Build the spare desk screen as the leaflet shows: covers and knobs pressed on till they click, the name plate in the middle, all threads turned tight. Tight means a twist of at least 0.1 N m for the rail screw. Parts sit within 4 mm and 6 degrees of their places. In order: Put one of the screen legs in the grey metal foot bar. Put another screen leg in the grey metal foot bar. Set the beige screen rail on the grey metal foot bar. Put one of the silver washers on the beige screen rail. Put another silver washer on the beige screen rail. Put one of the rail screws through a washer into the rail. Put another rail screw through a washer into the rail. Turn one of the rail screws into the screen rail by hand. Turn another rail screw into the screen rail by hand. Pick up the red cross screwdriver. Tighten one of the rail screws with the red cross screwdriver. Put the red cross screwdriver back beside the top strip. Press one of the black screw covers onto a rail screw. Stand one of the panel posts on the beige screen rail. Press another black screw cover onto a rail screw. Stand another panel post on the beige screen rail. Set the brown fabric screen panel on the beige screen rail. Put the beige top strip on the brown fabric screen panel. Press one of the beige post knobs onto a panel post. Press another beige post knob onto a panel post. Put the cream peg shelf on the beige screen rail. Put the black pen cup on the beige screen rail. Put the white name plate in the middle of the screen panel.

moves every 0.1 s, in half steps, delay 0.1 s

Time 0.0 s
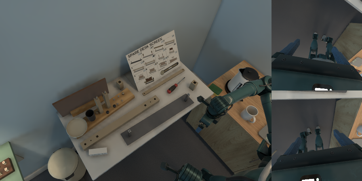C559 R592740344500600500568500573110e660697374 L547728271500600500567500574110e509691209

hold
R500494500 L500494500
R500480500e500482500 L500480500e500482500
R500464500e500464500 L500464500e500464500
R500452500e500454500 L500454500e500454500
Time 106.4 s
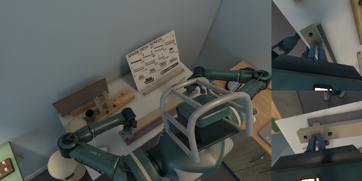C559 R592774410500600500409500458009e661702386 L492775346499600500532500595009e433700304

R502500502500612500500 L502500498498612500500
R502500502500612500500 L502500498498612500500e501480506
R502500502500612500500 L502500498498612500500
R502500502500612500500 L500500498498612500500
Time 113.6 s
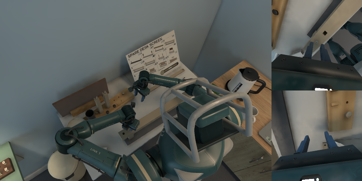C559 R508788408488599489431500572052e588743399 L492768346499600500587501451024e434689305

hold
R500502500
B500498500
R500500500500498500500 B499494500
B498490500
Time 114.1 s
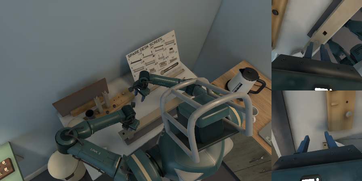C559 R509788408488599489431500572052e589743400 L492768346499600500587501451024e435689305

R502500500 B498486500
B498482500
B497478500
B497474500
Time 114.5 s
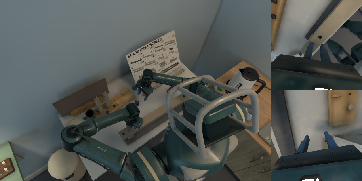C559 R514788411488599489430500572052e593743402 L498768349499600500587501451024e439689308

B496471501
B496469501
B495467500
B495465500
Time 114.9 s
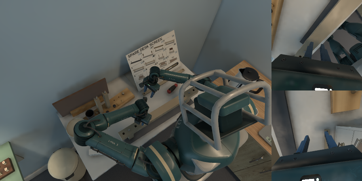C559 R526788416488599488430500572052e604743408 L510768355499600500587501451024e450689313

B495463500
B495463500
B495462500
B495462501
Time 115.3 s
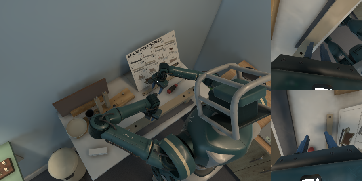C559 R542788424488599488430500572052e622743416 L526768363499600500587501451024e468689322

B495462501
B495463500
B495465500
B495466500
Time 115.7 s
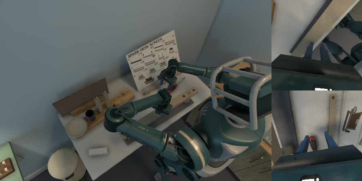C559 R555788431488599488430500572052e633743422 L539768369499600500587501452024e479689327

B496469500
B496471500
B497474501
B497478501
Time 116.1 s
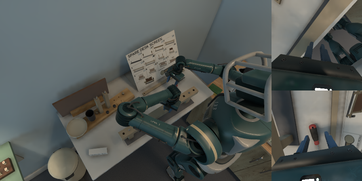C559 R567788437488599488430500572052e646743428 L551768375499600500588501452024e492689333

B497481500
B498485500
B499489500
B499493500
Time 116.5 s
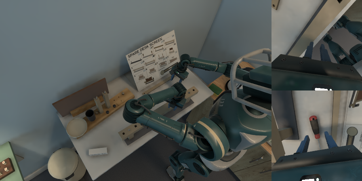C559 R574788440488599488430500571052e654743433 L558767379499600500588501452024e500689337

L498500500
hold
hold
hold
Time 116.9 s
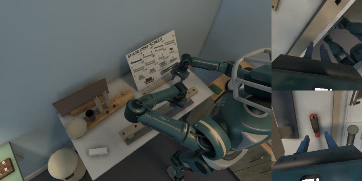C559 R575788440488599488430500571052e655743433 L559767379499600500588501452024e501689338

hold
hold
R502514500
R505528503
R507536504
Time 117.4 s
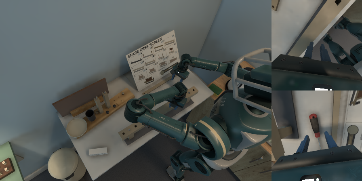C559 R575789441488599488430500571052e655743433 L559767379499600500588501452024e501689338

R507532504500502500500
R504520501
hold
hold
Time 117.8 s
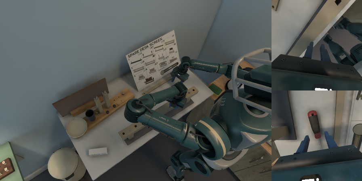C559 R576796441488599488431500572052e656745431 L559767379499600500588501452024e501689338

hold
R498508500
R497518497
R495532495
R495540495
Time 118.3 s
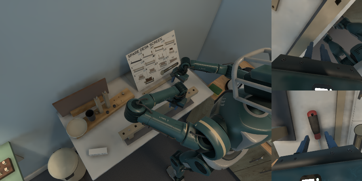C559 R576799441488599489431500572052e655746430 L559767379499600500588501452024e501689338

R495534495
R497524497
hold
R500504500
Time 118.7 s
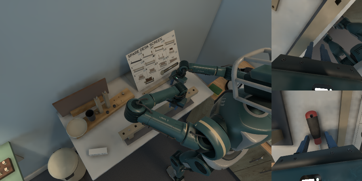C559 R575805440488599488431500572052e654748429 L559767379499600500588501452024e501689338

R500500500
R500500500500500500460
R500500500500500500460
R500500500500500500460
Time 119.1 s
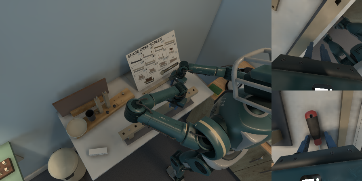C559 R575805440488599488431500572041e655748429 L559767379499600500588501452024e501689338

R500500500500500500460
hold
hold
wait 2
R500484500 L500500500500454500500
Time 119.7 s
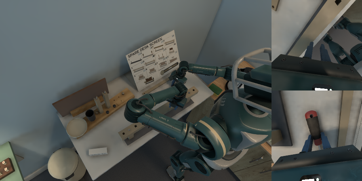C559 R575805440488599488431500572029e655748429 L559767379499600500588501452024e501689338

R498466500 L500500500500408500500
R488438491493502505500 L500500500500390500500
R476418478484504509500 L500500500500390500500e497504497
R464406467477506513500 L500500500500388500500
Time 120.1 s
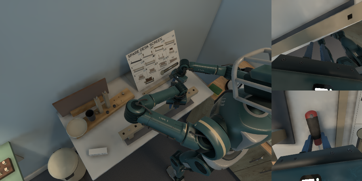C559 R574798439487598487431501572029e655746430 L559767379499600500600501503024e501690337

R455402461472506516500 L500500500500388500500
R452402458469508518500 L500500500500388498500
R452402458471508518500 L500500500500388498500e500506498
R454406459471508518500 L500500500500390500500
